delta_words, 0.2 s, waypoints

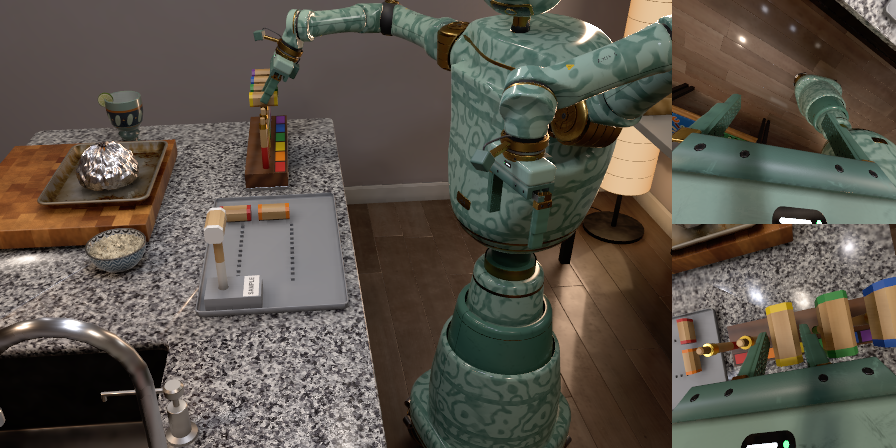R -200 637 1727, -50 86 -3, -7 0 100, 42. L 272 564 934, 0 100 0, -34 0 94, 110. Base. Camera 837, -1 52 86, 100 2 0

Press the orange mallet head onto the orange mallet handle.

R right 16 up 28 near 10 L right 1 B500500500
